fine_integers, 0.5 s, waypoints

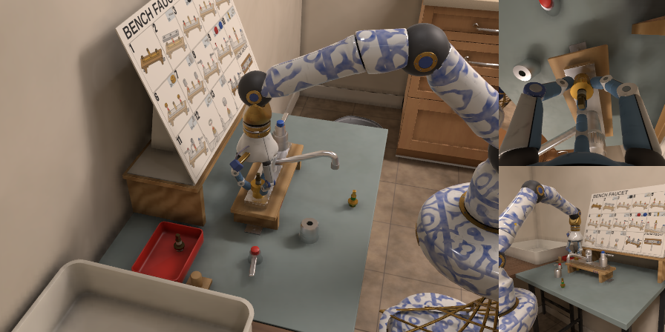R 610 53 109, -1 1 -100, 64 -77 -1, 29, tips 0 -23 146, 19 12 146, -20 11 146. Base. Camera 463 954 871, 14 -78 -61, -99 -17 -2
60983,5253,10865,-29443,-10575,95,2940,0,-2256,14646,1941,1194,14587,-1970,1139,14616,0,0,0

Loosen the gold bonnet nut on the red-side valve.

60933,5256,11120,-19646,-24345,-151,1443,0,98,13446,-559,-591,12991,726,-423,12917,13,8,-2
